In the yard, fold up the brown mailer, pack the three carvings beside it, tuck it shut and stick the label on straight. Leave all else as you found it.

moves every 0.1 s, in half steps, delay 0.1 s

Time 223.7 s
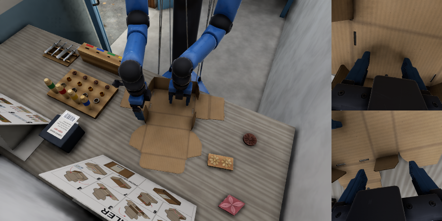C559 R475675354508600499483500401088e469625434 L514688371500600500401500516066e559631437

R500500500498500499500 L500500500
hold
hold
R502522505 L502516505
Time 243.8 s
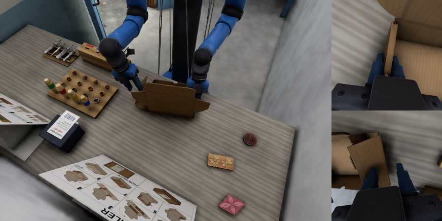C559 R465673381527596495405527517040e465634460 L531690365490583445401500517018e578636465

R554500488
R553510487
R547516489
R528512493
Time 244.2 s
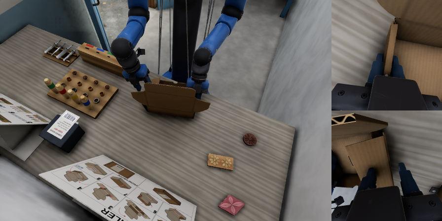C559 R477673379527596495405528517048e467634459 L531690365490583445401500517018e578636465

R508506497500500500503
hold
hold
hold
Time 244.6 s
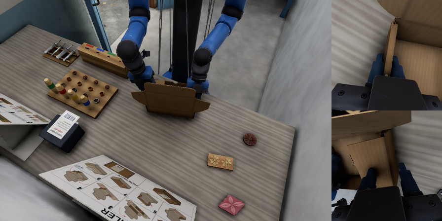C559 R480674378527596495405528517048e468634459 L531690365490583445401500517018e578636465

hold
hold
hold
R504508495492502503495
R511514492482506505486
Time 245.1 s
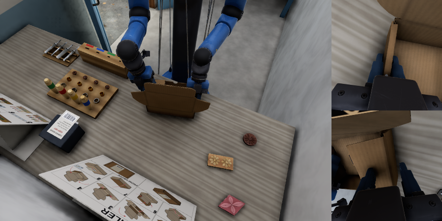C559 R480674378527596494405528517051e468634459 L531690365490583445401499517018e578636465

R512516488474508508500
R511514487468508511488
R507518486468508516500
R502524486472508522500
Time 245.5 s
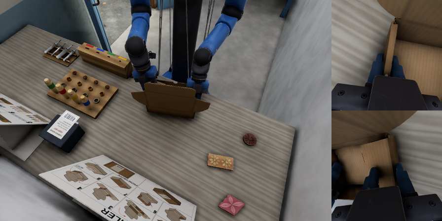C559 R483677377520594473405525517037e469635469 L531690365490583445401499517018e578636465

R500530487474506525500
R501532489477504529500
R500530491476502531500
R498528490475500528491
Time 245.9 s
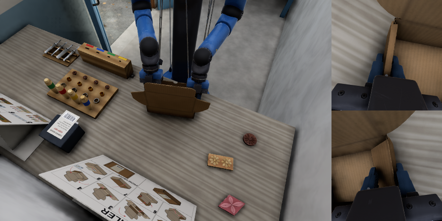C559 R483683374499590456402508518039e469636478 L531690365490583445401500517018e578636465

R495532491481500517500
R492532494486500507490
R486524498
R480512499498500499490
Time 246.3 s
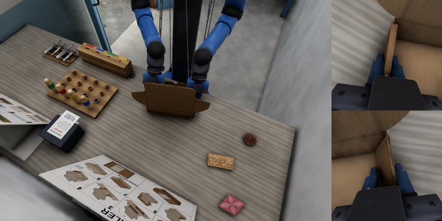C559 R482688373490582444401500517034e467636483 L531690365490583445401499517018e578636465

R485506499500502500468
hold
R494502499499500502500
R499504497
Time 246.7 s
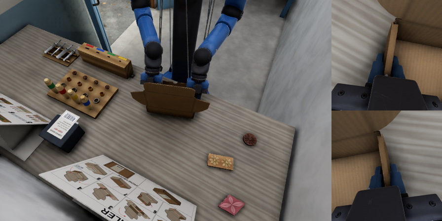C559 R480688374490582444402501518016e467635484 L531690365490583445401499517018e578636465

R502510496
R502516496
R502524496
R502528496
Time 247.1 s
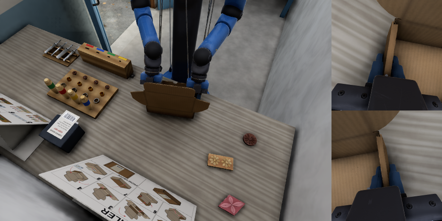C559 R479689374490582443402501518014e467635484 L530690365490583445401499517018e578635465

R502530496
hold
hold
R504528497
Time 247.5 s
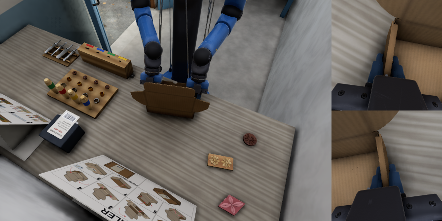C559 R479689374490582443402500518013e467635484 L530690365490583445402499517018e578635465

hold
R504528497502500501507
hold
hold
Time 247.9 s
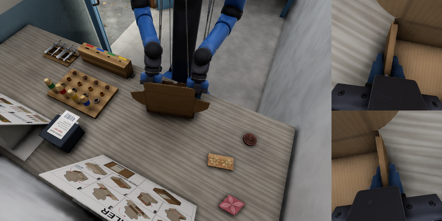C559 R479689374490582443402500518013e467635484 L530690365490583445401499517018e578636465

R504532497
hold
R504526495500500500507
hold
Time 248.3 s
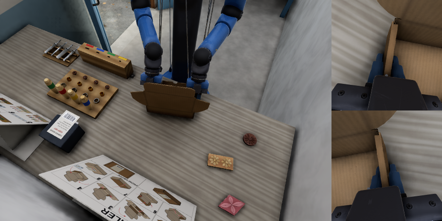C559 R479690374490583445402500518014e467635483 L531690365490583445401500517018e578636465

hold
hold
hold
R503522495497500501512 L504514497497500501508
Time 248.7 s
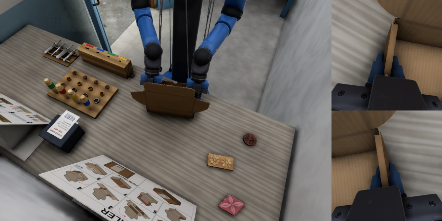C559 R479690374490583445402500518014e467635483 L531690365490583445401500517018e578636465

hold
hold
hold
hold
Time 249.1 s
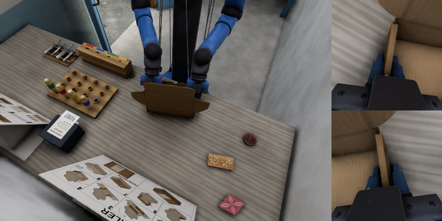C559 R480690374492583445401501517026e467635483 L531690365490583445402499517020e578636465

hold
R498506495 L502502496496500498500
R497480496 L499480493
R496450498501502503500 L497452492503502499500
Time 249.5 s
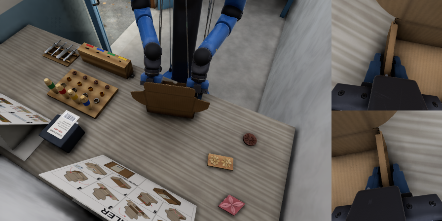C559 R480690374491583446401501517026e467636483 L531689365490583445402500517026e578636465

R496426503512502499500 L500428500514502498500
R499418506524502496500 L501420507524500496500
R500420509531502495500 L502422510531498495500
R499440511527500495500 L508442506529490499540
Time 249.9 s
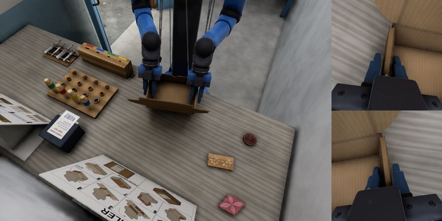C559 R480674375492590456402500518026e468636479 L531674365492589456402500518026e576636461

R496474513514500498500 L519476498522472506540
R493494519 L528500493516454512540
R492500525 L537506493515442516540
R488500530 L545506490515436516540
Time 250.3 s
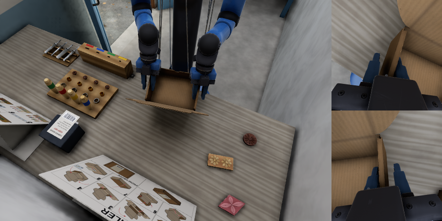C559 R479668378494593465402501518029e469636474 L534669365494595470401491493039e572635453

R485500531 L548508488517432515523
R480502533502498501497 L554512484517428510500
R472502540502498501497 L567514477516422508500
R501500498500500500497 L496498498498506499500
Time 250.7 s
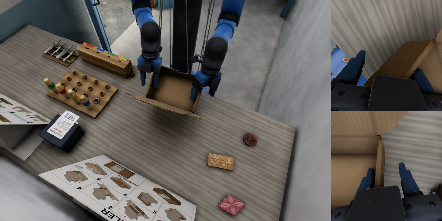C559 R480668381492593465402499521061e469636477 L539670366491597479414482453084e571635450

R500498491499496497497 L486496502
R499496497495490493497 L496500500499504497508
R496500503497494496497
R502500501499496497500
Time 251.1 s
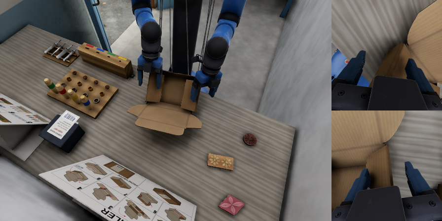C559 R480668381491593465402499521072e469636476 L538670366491597478409483462084e571635450

hold
R501502498500498500497
R501500498500500500497
R500500500
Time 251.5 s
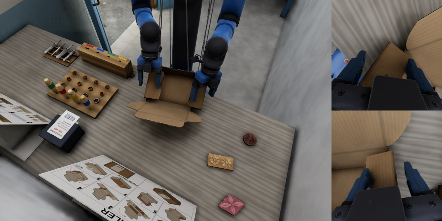C559 R480668381493593465402500519069e469636476 L538670366491597478410483460084e571635450

hold
hold
R500500500500500500497
hold
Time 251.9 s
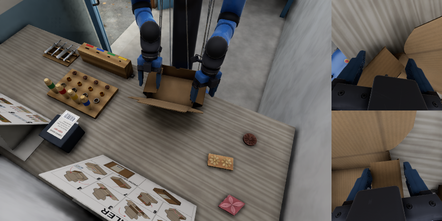C559 R480668381493593465402500520066e469636476 L538670366491597478410483460084e571635450

hold
hold
R500500500500500500497
hold
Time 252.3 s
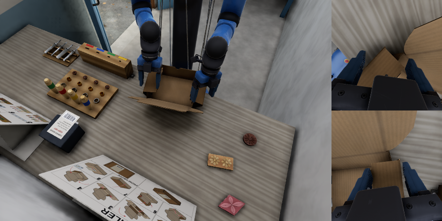C559 R480668381493593465402500520060e469636476 L538670366491597478410483460084e571635450

R500500500500500500497
hold
R500500500500500500497
hold
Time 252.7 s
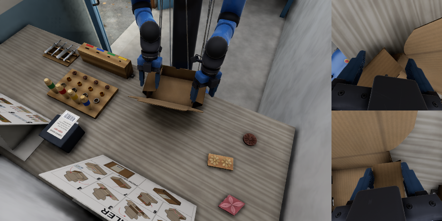C559 R480668381493593465402500520054e469636476 L538670366491597478410483460084e571635450

R500502500500500500497
hold
R500500500500500500497
hold
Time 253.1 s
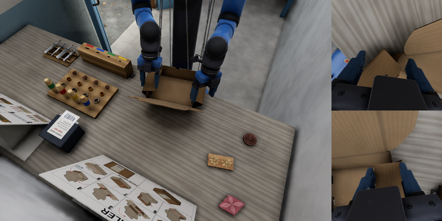C559 R480668381493593465402500520048e469636476 L538670366491597478410483460084e571635450

R498500499499500502497
hold
R500500500500500500497
hold
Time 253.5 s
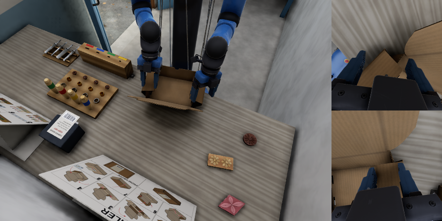C559 R480668381493593465402500520042e469636477 L538670366491597478410483460084e571635450

R500500500500500500497
hold
R500500500500500500497
hold
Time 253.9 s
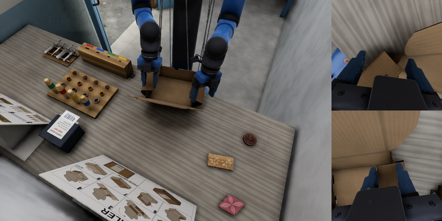C559 R480668381493593465402500520036e469636476 L538670366491597478410483460084e571635450

R500502500500500500497
hold
R500500500500500500497
hold
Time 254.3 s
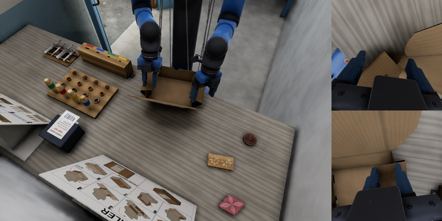C559 R480668381493593465402500519030e469636477 L538670366491597478410483460084e571635450

R500500500500500500540
R500500500500500500540
R500500500500500500540
R500500500500500500540
R500500500500500500535
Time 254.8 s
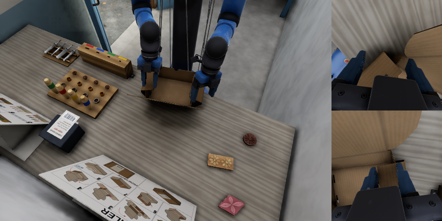C559 R480668381493593465402500519047e469636477 L538670366491597478410483460084e571635450

hold
hold
hold
hold
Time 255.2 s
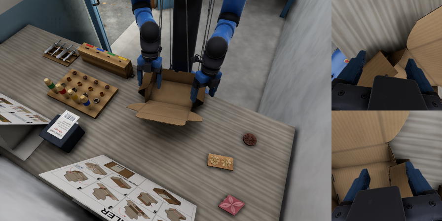C559 R480668381493593465402500519075e469636477 L538670366491597478410483460084e571635450

R501484507 L501484507
R505460518500500500513 L503460517500500500466
R499460520502490501500 L493456528501504498500
R489482515507472503500 L474468532502512496500
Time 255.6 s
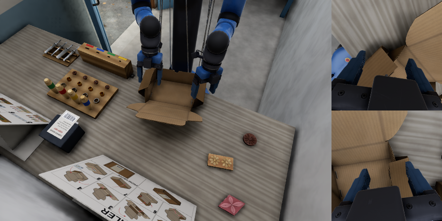C559 R481663383493593465402500518075e469636477 L538664368491597478410483460084e571635450

R480496508510456507500 L455482534502520492500
R477500507510444507500 L442492539502524492500
R474502508509440504500 L435498542503524493500
R473502509507440503500 L435500544505526494500
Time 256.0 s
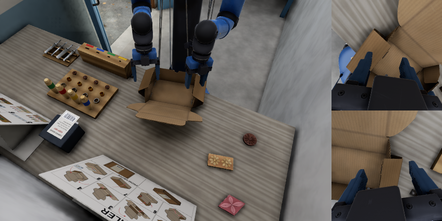C559 R476662385501596470402496482088e469636477 L527661376493598480404488475051e570635451

R476500513507438503500 L436508545505526494500
R479500516505438503500 L439518544503526493500
R493500514504438502500 L450536534503526493500
R513500511502438501500 L469558523505526494500
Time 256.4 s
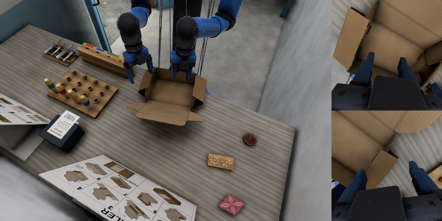C559 R471662388512597478421496439088e469636475 L513664386496599483400495494050e567635450

R527500504500438500500 L485572513504526495500
R533500500499440497500 L495576506504526495500
R533500500497444496500 L498572504504524495500
R527500500497452496500 L501560503504520497500
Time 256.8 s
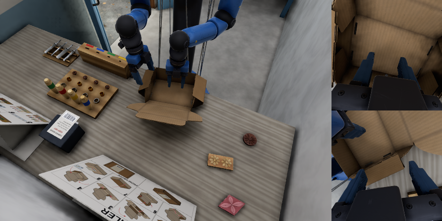C559 R477662389522596485457496410088e468636472 L510680388498599488401500514050e567635451

R517500502496468498500 L501540503503514499500
R506500501498486499500 L500516500
hold
hold
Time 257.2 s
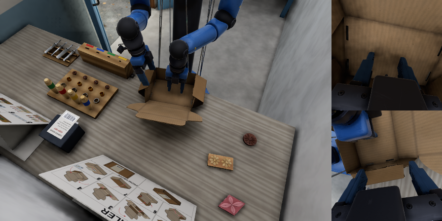C559 R480662389525596488476494403088e468635470 L510687388498599490402500522050e567635452

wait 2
R499498502
L501498503
R501498503
L501498503
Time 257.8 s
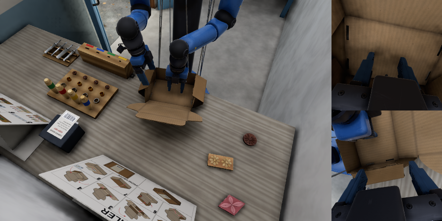C559 R480662389525596488476495403088e468635470 L510687389498599490402500522050e567635452

hold
hold
L502516496500498500500
L503530493
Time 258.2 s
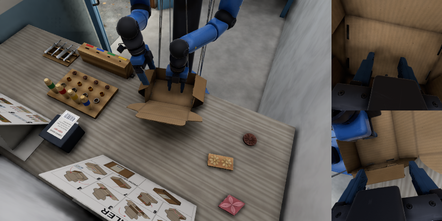C559 R480662389525596488476495403088e468635470 L510687389498599489402500522050e567635452

L503528493500498500500
R499500497 L502520496
R502502481504498500500 L500510491
R504504464507496499500 L499506484498498499500
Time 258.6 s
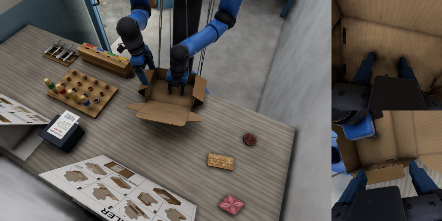C559 R480662389525596489476495403088e468635470 L511692388498599490402500520050e567635452

R505506453509494500500 L497506470498496499500
R505508452509494500500 L497506461
R505506452509494500500 L497506456500496500500
R505506453509494500500 L498506457
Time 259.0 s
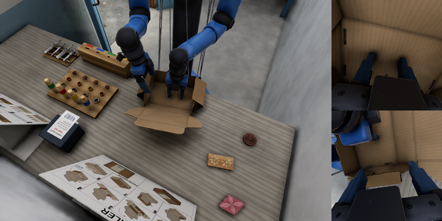C559 R482663379526596496480502402088e468634458 L510692381498599490402500519050e565634448

R504504455509494500500 L496506458498496499500
R505504453509494500500 L497506461498496499500
R505504453508494502500 L497506465
R505506458506494501500 L499506475500498500500
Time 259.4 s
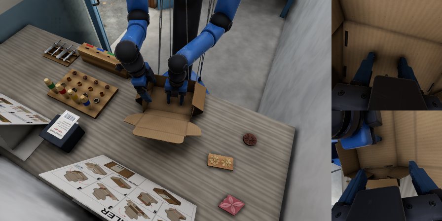C559 R483665369526596505485509402088e468630445 L509692373498599490401500516050e560633442

R504504473504498500500 L500506487
L501506494
hold
hold
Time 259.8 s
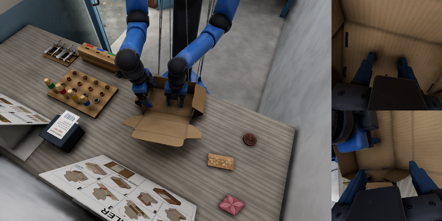C559 R483665365526596508486512402088e469627438 L509692371498600490401500515050e559632439

R500514522498500504506 L501510498498500499500
R501528540497500507500 L501512498
R499530530497500507500 L501514498
R494524513499500506500
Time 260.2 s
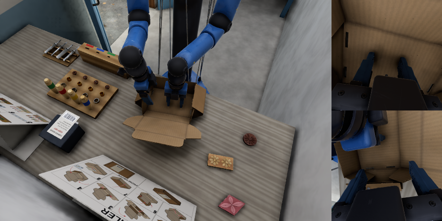C559 R483669371522597506486509401090e469629443 L509692371499599490401500515050e559632439

R482514505503500508500
R471508504504500511500
R468504502503502512500
R471504504503500512500
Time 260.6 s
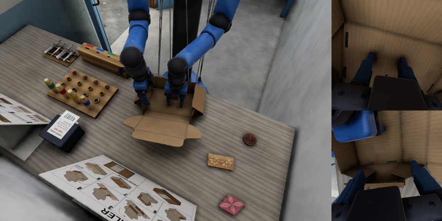C559 R479671372516599507485509402094e469630446 L509692371499599490401500515050e559632439

R483508507503500508500
R495512511
R502512519499500502500
R506510525497500501496
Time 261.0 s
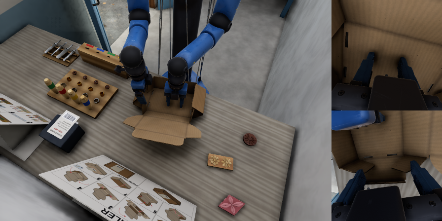C559 R476672374511599507484509402094e469631447 L509692371499599490401500515050e559632439

R508512526497500501500
R505514522497500501490
R504514520496500500500
R506514516496500500488
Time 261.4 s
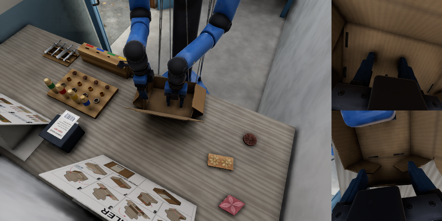C559 R477674380509600503484504401084e469633455 L509692371499599490401500515050e559632439

R505514509
R501512503503500499488
R500514500503500499500
R501512498501500498489
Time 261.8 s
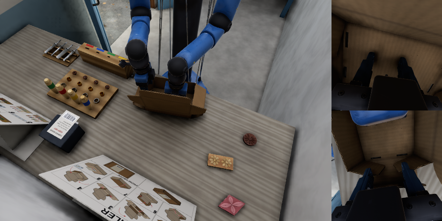C559 R478676382509600501484502401059e469634459 L509692371499599490401500515050e559632439

R501516498
R500516500502500501489 L500508500
R500518500 L499482502501500507500
R500516500 L498448504506502516500
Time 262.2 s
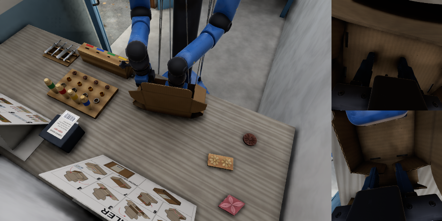C559 R478677382509600501484502401036e469634459 L509692371498599490401499515050e559632439

L496416505508502521500
R502514501501500498500 L499402506508504524500
L513402502510504525500
L530414497510504525500
